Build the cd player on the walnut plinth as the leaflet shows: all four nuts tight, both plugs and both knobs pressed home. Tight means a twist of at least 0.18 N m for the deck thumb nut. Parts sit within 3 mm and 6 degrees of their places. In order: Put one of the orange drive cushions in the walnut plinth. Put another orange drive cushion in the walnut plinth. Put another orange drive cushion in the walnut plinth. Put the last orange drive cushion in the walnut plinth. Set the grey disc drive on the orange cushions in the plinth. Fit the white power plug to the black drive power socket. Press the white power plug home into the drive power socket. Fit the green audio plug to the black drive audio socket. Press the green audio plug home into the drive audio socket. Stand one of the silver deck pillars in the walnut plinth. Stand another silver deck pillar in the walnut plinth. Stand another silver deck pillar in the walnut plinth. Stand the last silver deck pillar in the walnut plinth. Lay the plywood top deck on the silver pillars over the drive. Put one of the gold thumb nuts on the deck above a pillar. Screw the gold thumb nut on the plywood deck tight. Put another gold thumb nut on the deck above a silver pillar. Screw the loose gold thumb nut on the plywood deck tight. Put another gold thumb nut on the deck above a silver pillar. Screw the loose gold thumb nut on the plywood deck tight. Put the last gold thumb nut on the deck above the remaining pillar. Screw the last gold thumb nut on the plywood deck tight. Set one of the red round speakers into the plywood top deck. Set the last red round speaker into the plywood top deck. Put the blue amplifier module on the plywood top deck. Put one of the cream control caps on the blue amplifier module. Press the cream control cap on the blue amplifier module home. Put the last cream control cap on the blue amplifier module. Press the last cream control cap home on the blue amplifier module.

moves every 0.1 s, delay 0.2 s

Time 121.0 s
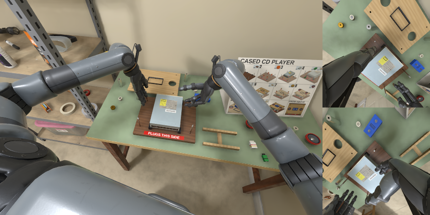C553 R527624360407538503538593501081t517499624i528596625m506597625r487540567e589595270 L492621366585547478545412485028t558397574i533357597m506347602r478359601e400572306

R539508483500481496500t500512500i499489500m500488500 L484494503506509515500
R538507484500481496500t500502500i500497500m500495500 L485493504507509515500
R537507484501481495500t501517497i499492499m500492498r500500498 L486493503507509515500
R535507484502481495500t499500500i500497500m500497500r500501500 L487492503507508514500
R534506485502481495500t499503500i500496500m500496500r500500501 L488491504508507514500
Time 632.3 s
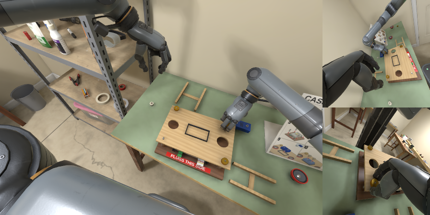C553 R575642334500600500421500439029t516524623i526570625m506570624r487541567e605580266 L492575346500600500400500498032t517478623i526429625m506429625r487460566e395526299

hold
R501500500
hold
hold
hold
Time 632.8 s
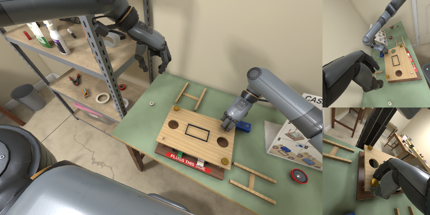C553 R576642334500600500421500439029t516524623i526570625m506570624r487541567e605580266 L492575346500600500400500498032t517478623i526429625m506429625r487460566e395526299

Rt501504500i500495500m500495500
hold
Ri499495500m500495500
Rt500499500i499495500m500495500
Rt500504499i500498499m500498499
Rt501514497i499493498m500495498r500500497
Rt502522493i499490496m500493496
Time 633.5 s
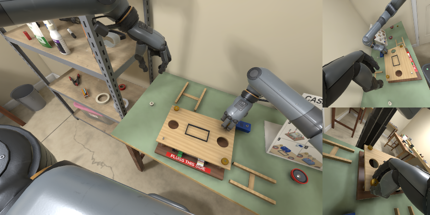C553 R576642334500600500421500439021t517526623i525565625m506564625r487541567e605580266 L492575346500600500400500498032t517478623i526429625m506429625r487460566e395526299

Rt501513497i499493498m500497498r500500497
R499500500500511500500t502513496m500497498r500500497
R499500500500531499500t502514496i499491497m500496498r500500497
R500501500500545499500t502516495
R501501500501549500500t503517495i499490497m500495499r500500497e522504458
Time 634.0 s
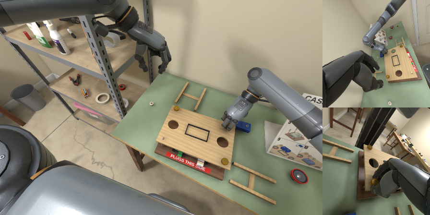C553 R576642334500600500417500444017t516529623i525564624m506561623r487541563e606580265 L492575346500600500400500498032t517478623i526429625m506429625r487460566e395526299

R501501500501549500500t503519494i499490497m500495498
R501501500501549499500t504521493i499488497m500493498r500501497
R501502500501550499500i499488496m500493497
R502502500501551499500r500501498
R502502500501549499500r500501498
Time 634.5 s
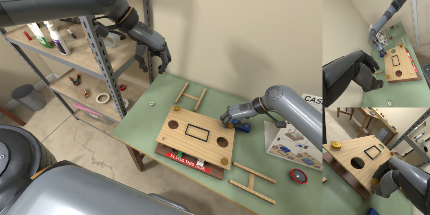C553 R576642334501600499404501529016t516530623i525564624m506561623r487541559e617583244 L492575346500600500400500498032t517478623i526429625m506429625r487460566e395526299

R502502500501548499500
R502501500501539499500
R502501500501521499500t507521493r500501500 L501500500
hold
hold
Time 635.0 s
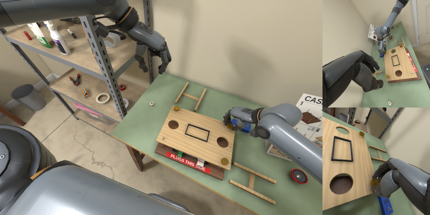C553 R576642334499600499460500591015t513530622i525563624m506561623r486542556e619587228 L492575346500600500400500498032t517478623i526429625m506429625r487460566e395526299

Rt507517495i499491498m500494498
Rt503507498i500497499m500498499
R501501500t500499500i500501500m500501500
Ri500501500m500501500
Rt500498500i500502500m500502500 L500500500
R500501500t500498500i500502500m500502500
Rt500497500i500504500m500503500 L500500500
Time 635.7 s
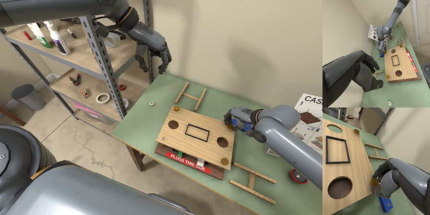C553 R577642334500600500465500594019t513528623i525565624m506563623r486543557e618588227 L492575346500600500400500498032t517478623i526429625m506429625r487460566e395526299

hold
hold
Ri500504501
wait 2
Rt504504501i500499501m500498501r500497510
Ri500498501
Ri500497501m500497501
Rt501499500i500496500m500496500
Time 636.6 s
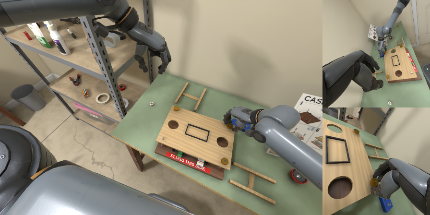C553 R577642334500600500465500594022t515527623i525567624m506565624r487541561e618588228 L492575346500600500400500498032t517478623i526429625m506429625r487460566e395526299

Ri500495500
Rt502512497i500495498m500497498r500500499
Rt503525492i499490496m500492496r500500497
Rt504535486i499485494m500487494
R500502500500509500500r500500497
R500502500500527500500t505531487i499484494r500500497
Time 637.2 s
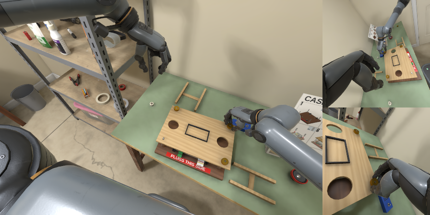C553 R577642334500600500465500594016t516530623i525564624m506561623r487540565e618588228 L492575346500600500400500498032t517478623i526429625m506429625r487460566e395526299

R500501500500541499500i499484495
R500501500500546499500t508530488r500500497
R500501500500539499500
R501501500500521499500t512530488r500500497
R501501500
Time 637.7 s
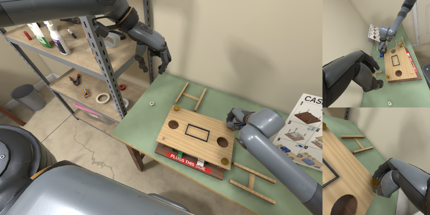C553 R577642334499600500522500598013t510532622i525563624m506559623r487540560e610599226 L492575346500600500400500498032t517478623i526429625m506429625r487460566e395526299

Rt515530488r500501498
L501500500
Rt508517495i499492497m500494497
R501500500t500502500i500499500m500499500r500499501
Rt499499500i500501500m500501500
